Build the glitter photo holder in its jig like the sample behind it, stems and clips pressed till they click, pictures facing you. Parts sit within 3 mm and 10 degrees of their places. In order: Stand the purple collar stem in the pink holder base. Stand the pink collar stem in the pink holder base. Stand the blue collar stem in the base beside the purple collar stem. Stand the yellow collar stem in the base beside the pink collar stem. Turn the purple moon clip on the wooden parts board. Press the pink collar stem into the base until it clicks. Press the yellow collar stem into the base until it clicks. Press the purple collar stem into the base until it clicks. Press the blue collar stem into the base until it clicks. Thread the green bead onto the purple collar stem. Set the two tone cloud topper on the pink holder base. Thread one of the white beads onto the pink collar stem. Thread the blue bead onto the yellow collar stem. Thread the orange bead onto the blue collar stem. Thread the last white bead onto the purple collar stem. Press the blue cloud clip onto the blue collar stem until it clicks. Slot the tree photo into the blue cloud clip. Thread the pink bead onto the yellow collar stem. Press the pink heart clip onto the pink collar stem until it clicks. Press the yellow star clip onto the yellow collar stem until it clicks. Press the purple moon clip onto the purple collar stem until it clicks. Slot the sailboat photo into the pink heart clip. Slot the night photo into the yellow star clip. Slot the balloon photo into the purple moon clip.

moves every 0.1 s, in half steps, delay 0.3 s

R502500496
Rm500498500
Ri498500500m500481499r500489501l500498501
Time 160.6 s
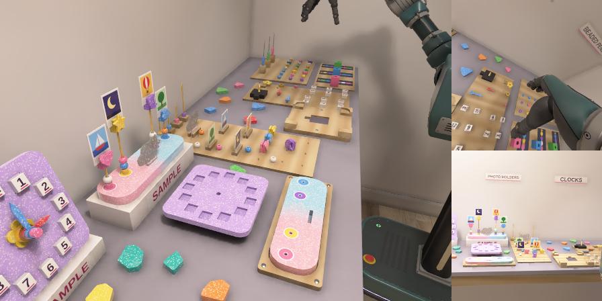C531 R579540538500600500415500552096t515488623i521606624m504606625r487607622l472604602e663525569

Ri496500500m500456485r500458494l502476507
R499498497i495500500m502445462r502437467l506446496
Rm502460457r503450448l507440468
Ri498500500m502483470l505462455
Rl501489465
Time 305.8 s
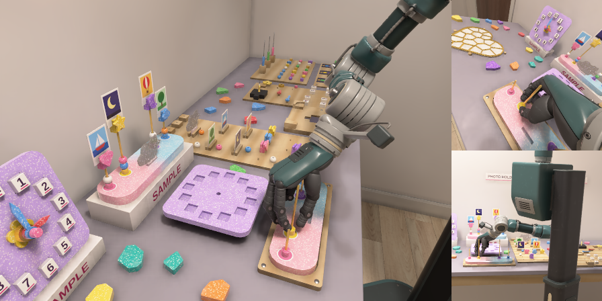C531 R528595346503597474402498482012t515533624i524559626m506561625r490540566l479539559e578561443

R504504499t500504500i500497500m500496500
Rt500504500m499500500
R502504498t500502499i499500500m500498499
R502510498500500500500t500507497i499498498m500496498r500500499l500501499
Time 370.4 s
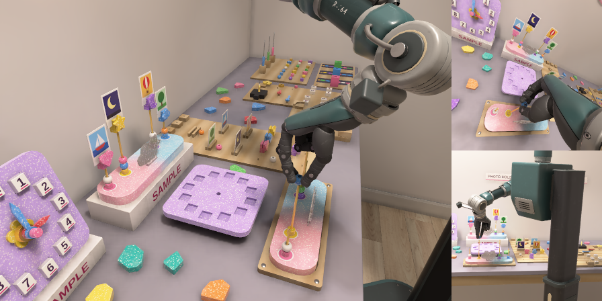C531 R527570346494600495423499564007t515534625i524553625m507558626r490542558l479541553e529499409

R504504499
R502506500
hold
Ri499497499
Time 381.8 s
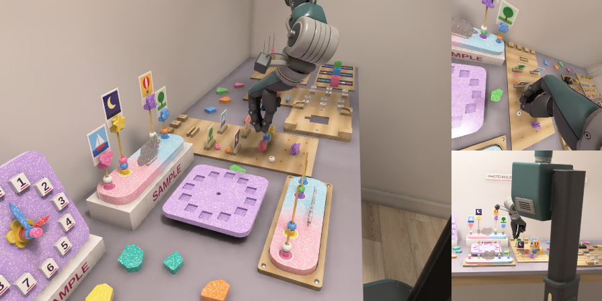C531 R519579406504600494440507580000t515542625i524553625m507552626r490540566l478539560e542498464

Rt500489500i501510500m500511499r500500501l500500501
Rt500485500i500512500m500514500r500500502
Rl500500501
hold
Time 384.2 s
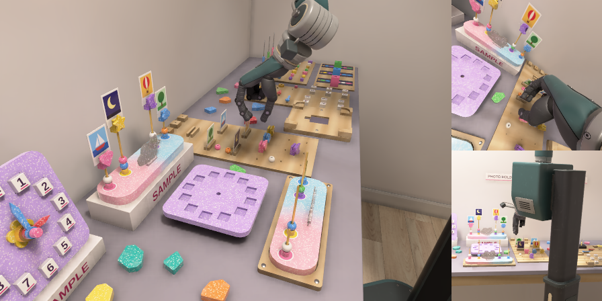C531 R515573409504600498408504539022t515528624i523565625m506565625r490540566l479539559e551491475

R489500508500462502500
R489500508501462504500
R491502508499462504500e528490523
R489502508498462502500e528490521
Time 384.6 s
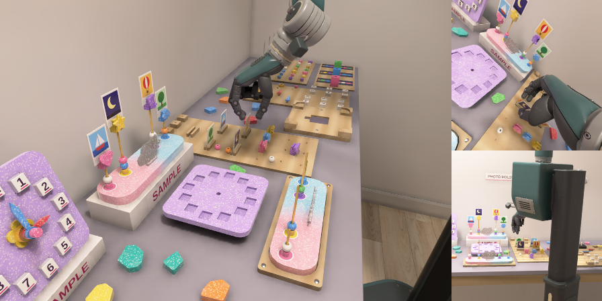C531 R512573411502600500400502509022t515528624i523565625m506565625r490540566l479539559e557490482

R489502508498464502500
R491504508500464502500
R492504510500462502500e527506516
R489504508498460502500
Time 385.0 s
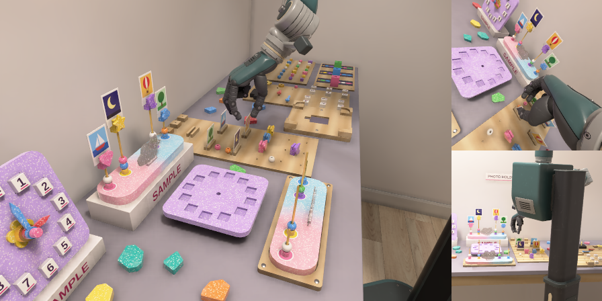C531 R509574413500600500402500481022t515528624i523565625m506565625r490540566l479539559e563489487

R490506510498462502500
R489506508498462502500e514500508
R491508508498462502500e509506505
R491508508500462502500e505506503
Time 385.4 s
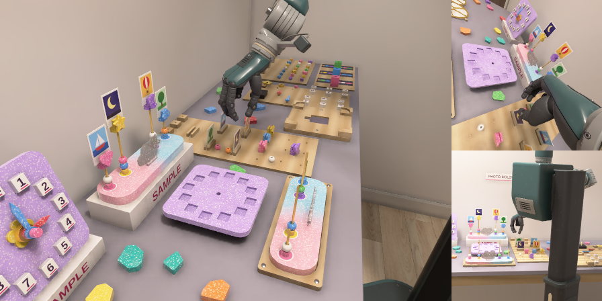C531 R506575415499600499411499455022t515528624i523565625m506565625r490540566l479539559e568489490

R491508508500462502500e498500500
R489508508498460502500e493504495
R489510508498460502500e489502494
R491512508498462502500
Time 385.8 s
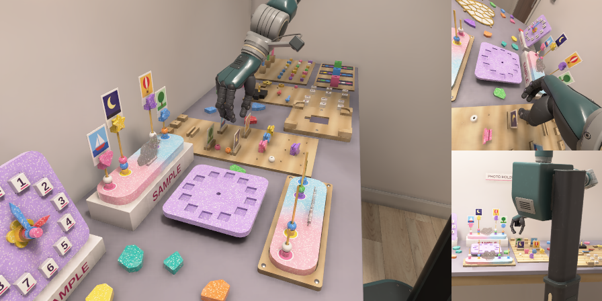C531 R504577417499600498424498435022t515528624i523565625m506565625r490540566l479539559e569490491

R491512506498462502500
R493514505498460502500
R495516505498460502500
R495518505496462503500
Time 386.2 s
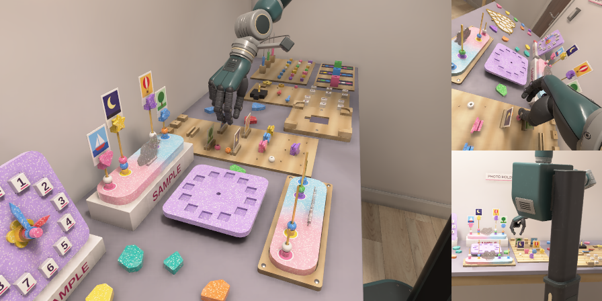C531 R501579419498600496447496415022t515528624i523565625m506565625r490540566l479539559e567491489

R496520503496464501500
R498524500498470500500
R502534500500482502500
R502544500
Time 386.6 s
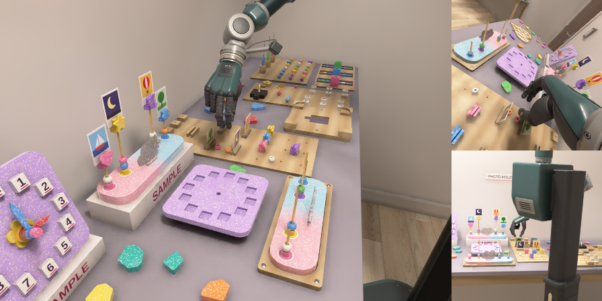C531 R499583421498600494470494405022t515528624i523565625m506565625r490540566l479539559e564496487

R504536499
R504522497
hold
R502502498
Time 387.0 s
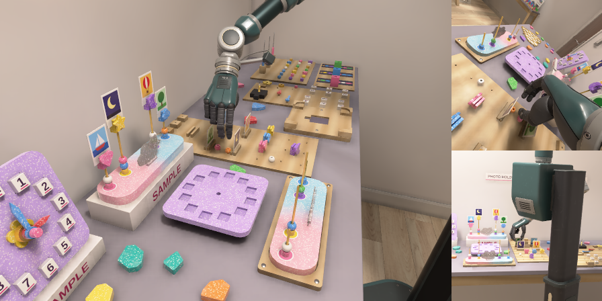C531 R498591421499600493484493402022t515528624i523565625m506565625r490540566l479539559e561501484

hold
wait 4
R504512501
R507528505502500498500e490510490
R507538505
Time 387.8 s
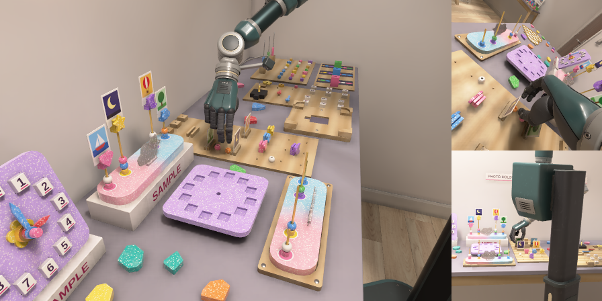C531 R498593421498600493483493402022t515528624i523565625m506565625r490540566l479539559e560502483

R502538502
R504530499
R504516497
R502506498
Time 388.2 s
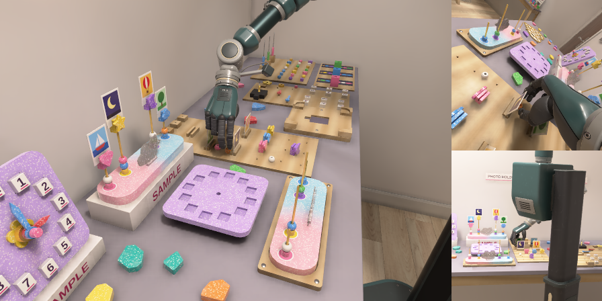C531 R499598422499600494483494402022t515528624i523565625m506565625r490540566l479539559e559504481

hold
hold
R504498499
Rt500502501i500498501m500497500
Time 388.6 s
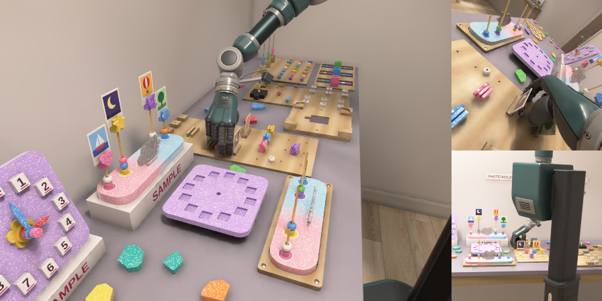C531 R499603422499600494483494402022t515528624i523566625m506565625r490540566l479539559e558507480

Rt500504501i500496501m500495500
Rt500505500i501500500m500495500
Rt500506500i500501499m500495500
Rt499506500m500495500
Rm500495500
Rt500503499i500498500m500498499
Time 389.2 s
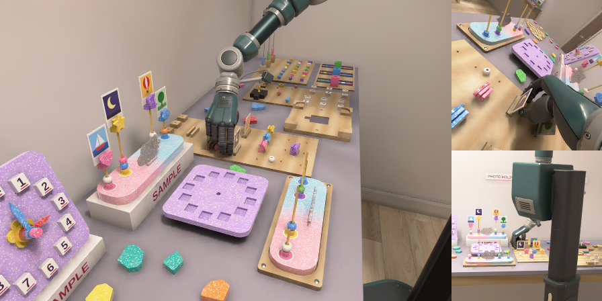C531 R499603422499600494483494402016t516531625i524565626m506561625r490540566l479539559e558507480

Rt500507497i500496499m500497497r500500498l500500499
Ri499495499r500500497l501500497
Rt500505498i499497499m500497498
Rm500496499r500500497l501501497
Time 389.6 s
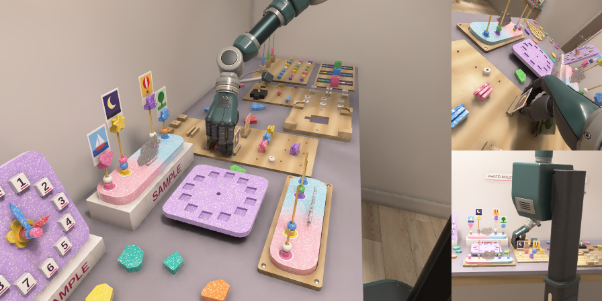C531 R499603422499600494483494402013t515534625i524566625m506558626r490540566l479539559e558507480

Rr500500497
Ri500498500l500500498
Rr500501498l500501498
R504494499
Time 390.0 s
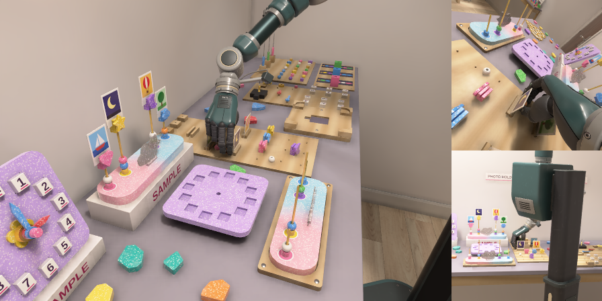C531 R499603422499600494483494402011t515536624i523564625m506559625r490540563l479539557e558507480

R504488499t501505499r500501498
R504478497t501504499r500501498l500500499
R501468496i500498499
R497450484500504500500t499501500i500499500m500499500r500501500
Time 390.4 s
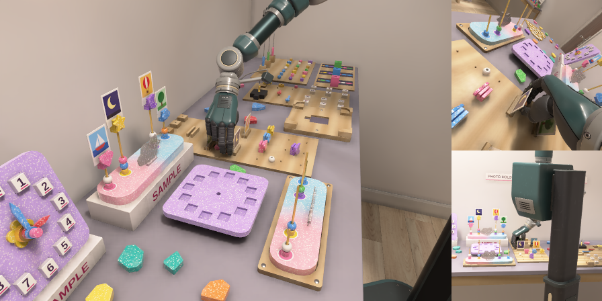C531 R499603422499600494483494402011t515536624i523565625m506559626r490541560l479541554e558506480

R492436467500506500500t499501500r500500501l500500501
R490432443500508500500t499497501i500501501r500499508l501498507e485464495
R489434425500510500500t500501501i500496500m500496500
R493438414500510500500
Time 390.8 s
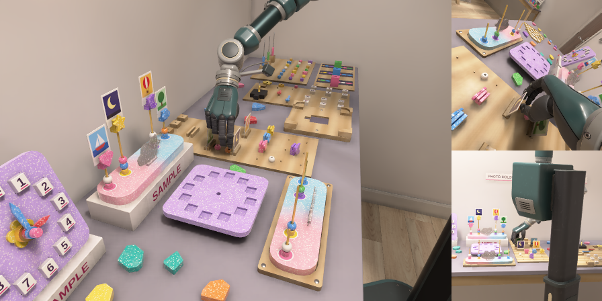C531 R499596421500600494482494402005t516539623i523562625m506555624r490542558l478541553e559503482

R500442411498510500500t500503500i500495500m500496500
R513446410498512500500t500504500i500496500m500497500e471462475
R519454424500510500500i500495500
R513474459i500495500
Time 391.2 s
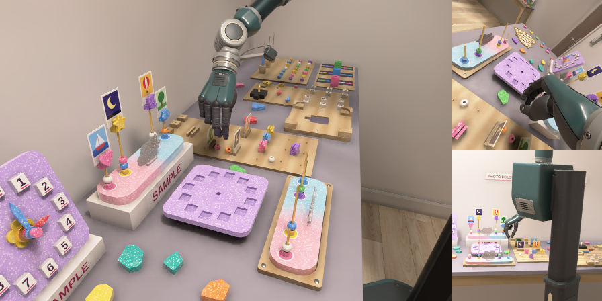C531 R496583407499600494476494403002t515539624i523559625m506553625r490541566l479539560e555496480

R506494489i500495500
Rt500504499i500499499m500498499
Rt500509497i499498498m500496498r500500497l500500498
R504498497t500505498i500500499m500497499l501500497
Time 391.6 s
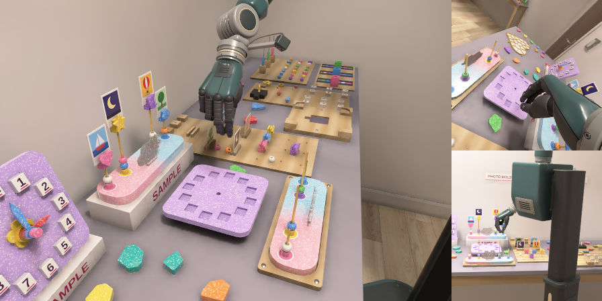C531 R498574393498600494470494405000t515542625i523555625m506551625r490541566l479539560e550488475

Ri500499500r500500497
Rr500500498
Rt500502499i499500500m500499499l500500499
Rt500495500i500506500m500506500r500500501l500500501
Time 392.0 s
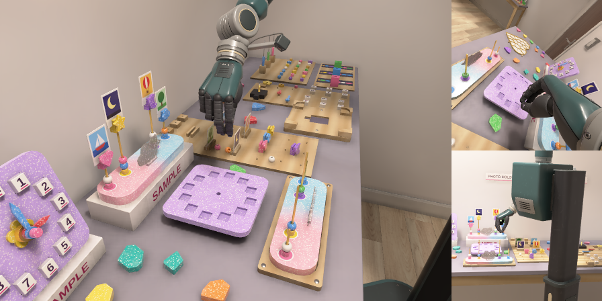C531 R498574393499600494470494405000t515543624i523553625m506551625r490541564l479539558e550489475

Rt500487500i501511500m500513500r500500502
Rt499486500i501511500m500514500l500500502
Ri500507500r500500502
Rl500500501
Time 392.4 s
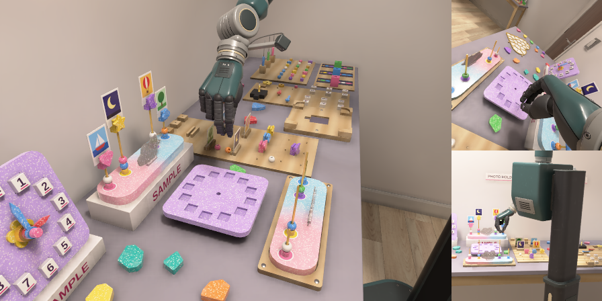C531 R498574393499600494470494405000t516541624i523556625m506554625r490541563l479539557e550489475

Rr500500502l500500501
hold
hold
hold
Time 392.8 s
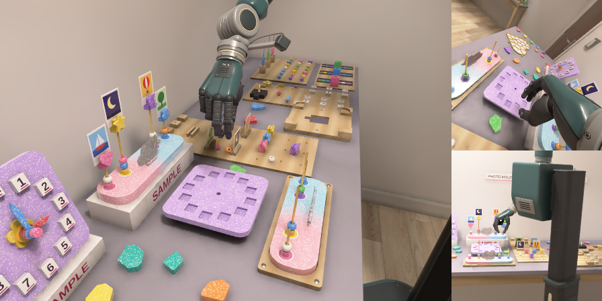C531 R498574393499600494470494405022t515528624i524565625m506566625r490540565l479539559e550489475

hold
Ri500501500
Rt500495502i499507502m499495497
Rt500482503i497521503m499483484
Rt500469501i495531500m499478466
Rt501467497i494531496m500486462
Rt501477496m500495471
Ri496509497m501499486
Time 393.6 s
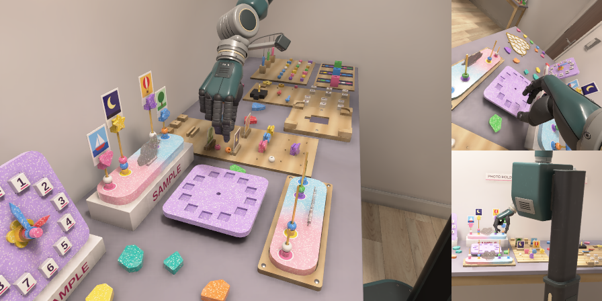C531 R498574393499600494470494405035t515516627i522580628m506553614r490541566l479539559e550489475

Rt500496499i498502499m501499494
Rm501500495
Ri500498501
R503498506500498500500t500506501i500487502
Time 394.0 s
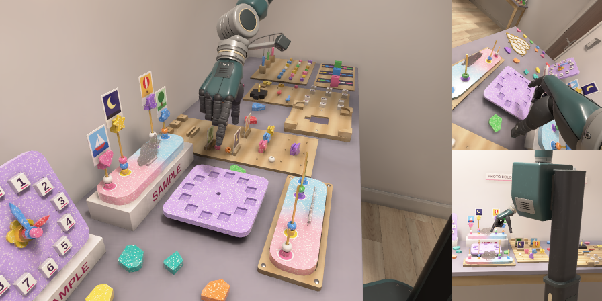C531 R498574393499600494470494405071t515488623i516605624m506543578r490541566l479539559e550489475

R503500518502494500500t500511502i500482502
R502508536502488500500t500512501
R503520554504482499500t500512500i500489500
R504534570504476499500t500510500i500489500
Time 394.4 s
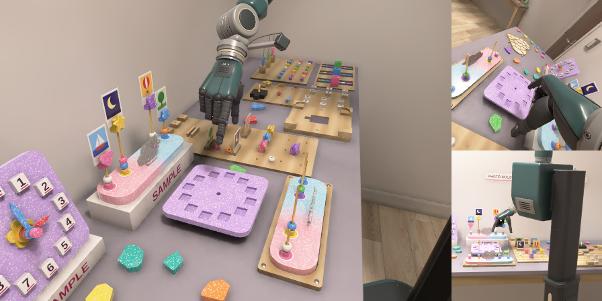C531 R498574393499600494471494404064t515491624i515597625m506543574r490541566l479539559e551489476

R504546581504470499500t500511500i500489500
R504548579504470501500t500511500i500489500e507526505
R501542565504476501500t500510500i500488500
R502534546504482501500t500509500i500494500
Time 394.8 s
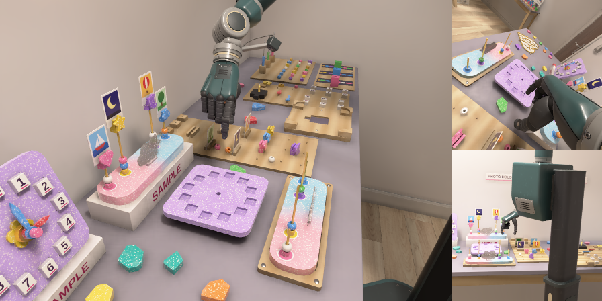C531 R499580406500600496485496401041t515506625i515580626m506543574r490541566l479539559e554494479

R504528534504486499500t500509500i500494500
R504520522502490500500t500510500
R502516512502494502500t500501499i500495499r500500499
R501510504t500506499i501491498m500500498r500500497l500501498
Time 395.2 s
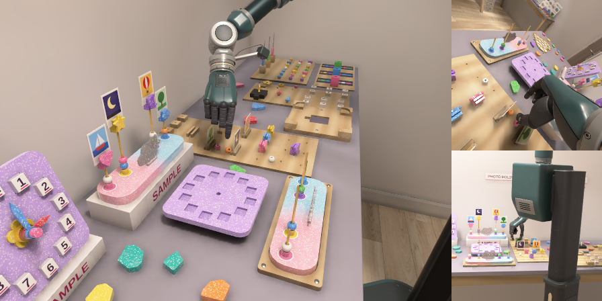C531 R499588419500600499502499400023t515518625i515569626m507543574r490541566l479539559e556498480

R502504500t500504500i499500500m500500501r499500500l500501500
R502498500500500500500t500504500i500498500m499500500
R504498499t499500500i499504501m500500501l500500501
Rt500501500
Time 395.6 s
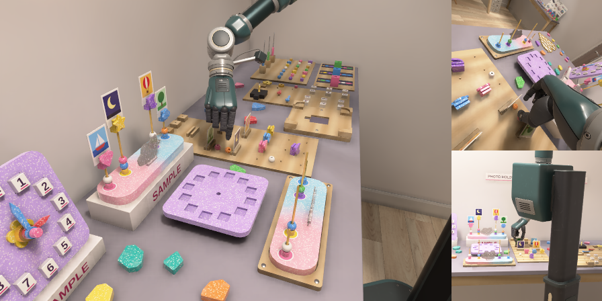C531 R498592422500600500505500400012t515525624i516561625m507543573r490541565l479539558e555500479

hold
R502498498t500501500
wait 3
R502502498500504500500
R502504498500510500500
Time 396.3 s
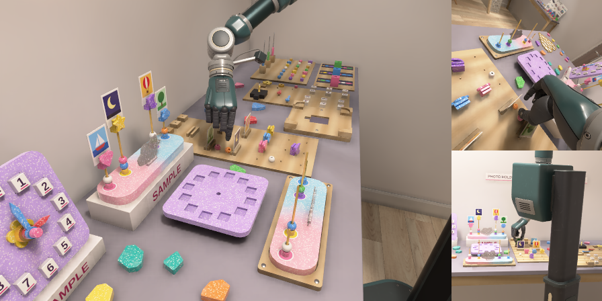C531 R499592422500600500506500400011t515529624i515565626m507543574r490540566l478539559e555500479

R504508499500514500500
R504510499500518500500
R506514499502524500500
R504518499502528500500
R504518499500526500500
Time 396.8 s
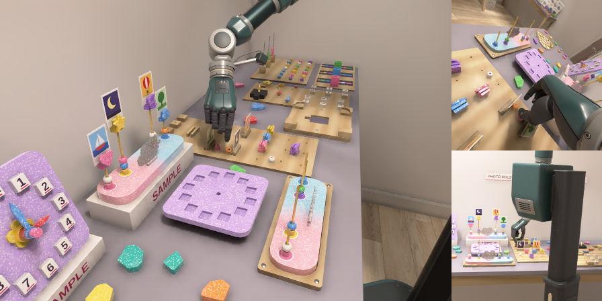C531 R498593422500600500500500400011t515529624i515565626m507543574r490540566l478539559e556501480

R504520499500522500500
R504526497
R502530498500504502500e490514488
R502524498
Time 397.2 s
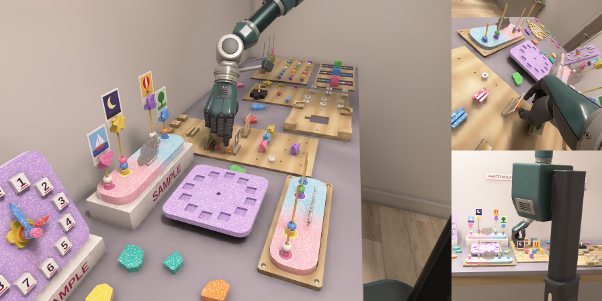C531 R499596422501600500481500402011t515529624i515565626m507543574r490540566l478539559e558501481

R502514500
hold
hold
hold
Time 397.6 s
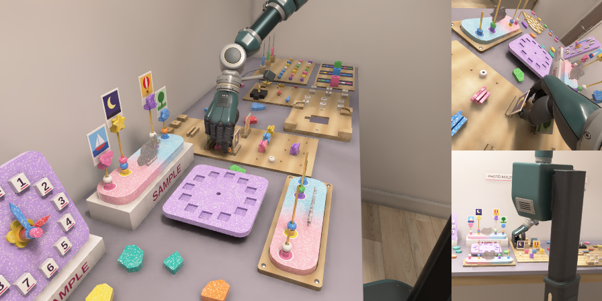C531 R499602422500600500476500403011t515529624i515565626m507543574r490540566l478539559e557503480

hold
R502498498
Rt500504500i501494500
hold
Rt500504500i501494500
Rt500502500i500496500
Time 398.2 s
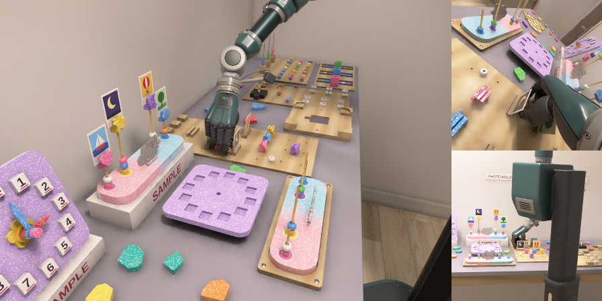C531 R499603422500600500476500403010t515529624i515565626m507543574r490540566l478539559e557504480

Rt500503499i500495498m500500499r500500499
Rt500504499i500494498m500500497r500500497l501500498
Rt500507498i501493498
Ri501494499m500500497r500500497l501500497
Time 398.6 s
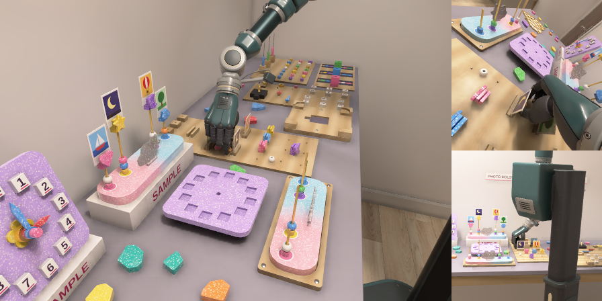C531 R499603422500600500476500403005t515531625i516560626m507543574r490540566l478539559e557504480

Rm500500497r500500497
Ri501494498m500500497l500500498
Rt501507499m500500497r500501498l500501498
R502496498r500501498
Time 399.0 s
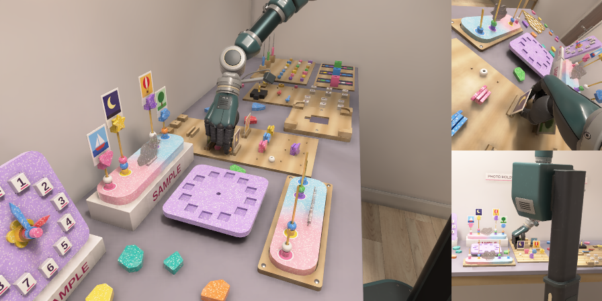C531 R499603422500600500476500403004t515532624i516559626m507544571r490540563l479539557e557504480

R502492498
R504480497
R504466499
R502452500
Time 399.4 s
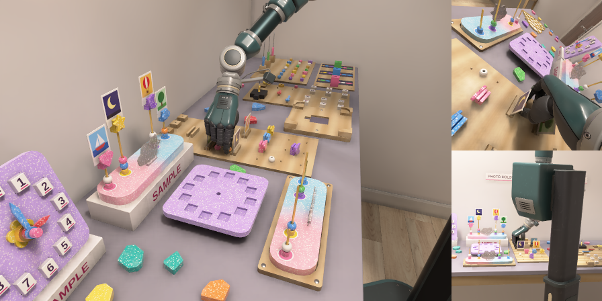C531 R499603422500600500476500403004t515532625i516558626m507544567r490541560l478540554e557504480

R502442500
R502446498
R502458500
R502474498
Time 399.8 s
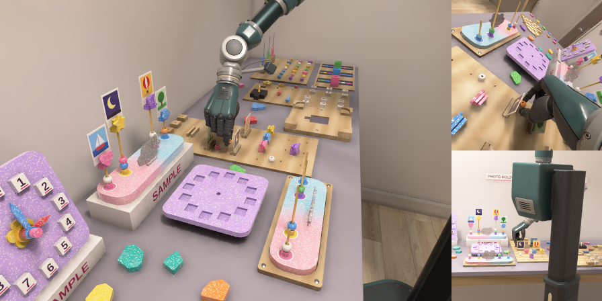C531 R499595422500600500476500403004t515532625i516559626m507544567r490541560l478540554e558500482

hold
R504496497
hold
hold
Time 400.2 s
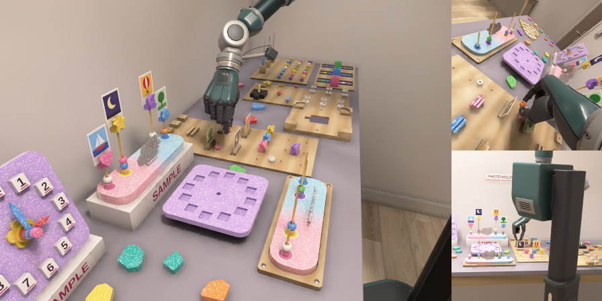C531 R498588422500600500476500403004t515532625i516559626m507544567r490541560l478540554e560497484

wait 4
Re507514503
R502498500e513526506
Re511530504
R502498500e513532504
Re511532502
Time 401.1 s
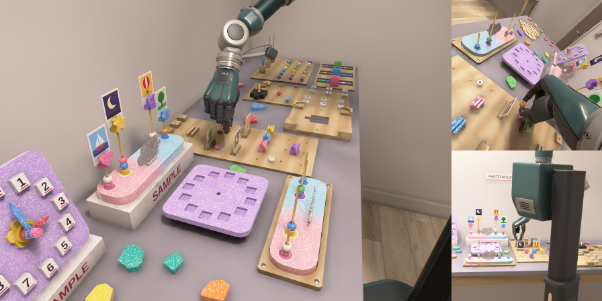C531 R498587422500600500476500403004t515532625i516559626m507544567r490541560l478540554e561497484

Re513532502
Re513530502
R502498500e512532500
Re512532500
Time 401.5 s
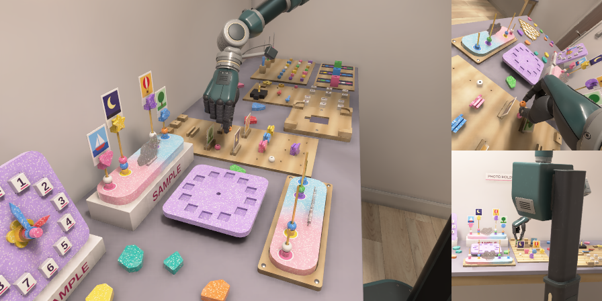C531 R499587422500600500476500403004t515532625i516559626m507544567r490541560l478540554e564503486

R502498498502500500500e514536498
Re511534496
Re513534496
Re515536495
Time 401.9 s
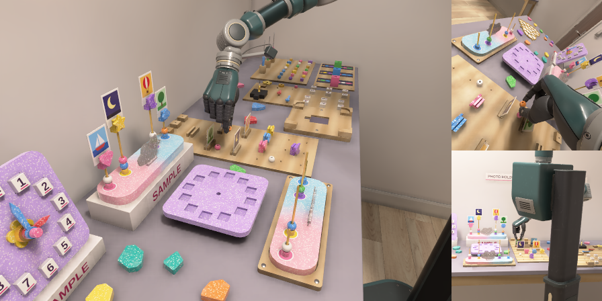C531 R498587422500600499476500403004t515532625i516559626m507544567r490541560l478540554e567509486

Rt502507498m500501499r500501499l500500499e515540491
Re514542489
Re516546487
Re516548485
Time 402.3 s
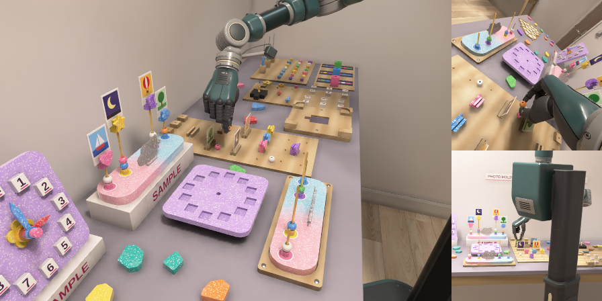C531 R498587422501600500476500403004t515532625i516559626m507544567r490541560l478540554e570517485

R502498498e517550481
Re514552475
Re515552471
Re515554467
